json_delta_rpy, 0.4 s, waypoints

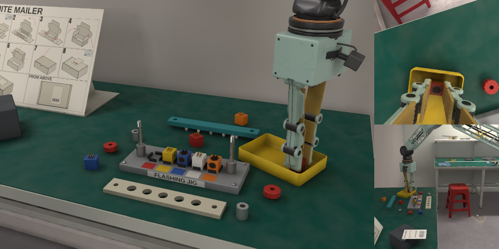R 811 -611 38, 0 0 -100, -90 43 0, 24. Camera 109 -652 416, 84 33 -42, 36 -93 -1

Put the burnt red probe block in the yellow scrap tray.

{"arm": {"position": {"x": 0.0, "y": 0.0, "z": -0.6}, "rotation": {"roll": -0.1, "pitch": -0.1, "yaw": 0.0}, "grip": 0.24}}
